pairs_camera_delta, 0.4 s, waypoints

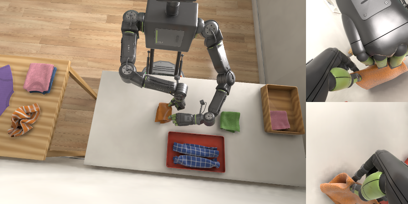R 120 20 1087, -57 40 72, 82 15 56, 0, tips 12 34 124, 17 50 125, 7 45 63, -10 43 56, -22 42 51. L 123 102 1062, -57 19 80, 82 17 54, 0, tips 14 -52 123, 14 -70 126, 6 -46 62, -10 -43 56, -22 -42 51. Base. Camera 1125, 0 -29 -96

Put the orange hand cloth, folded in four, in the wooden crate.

R: position x=+5 y=+1 z=+3 rotation rx=+0.0 ry=+0.1 rz=-0.2 grip=+1 thumb thumb_x=+7 thumb_y=+34 thumb_z=-16 index index_x=+7 index_y=-32 index_z=-19 middle middle_x=+0 middle_y=+0 middle_z=+0 ring ring_x=+0 ring_y=+0 ring_z=+0 little little_x=+1 little_y=-1 little_z=+2 | L: position x=+5 y=+2 z=+3 rotation rx=+0.0 ry=-0.1 rz=+0.0 thumb thumb_x=+5 thumb_y=-28 thumb_z=-15 index index_x=+7 index_y=+34 index_z=-14 middle middle_x=+0 middle_y=+1 middle_z=+0 ring ring_x=+0 ring_y=+0 ring_z=+0 little little_x=+1 little_y=+1 little_z=+0 | base forward=+0 left=+0 turn_left=+0.0
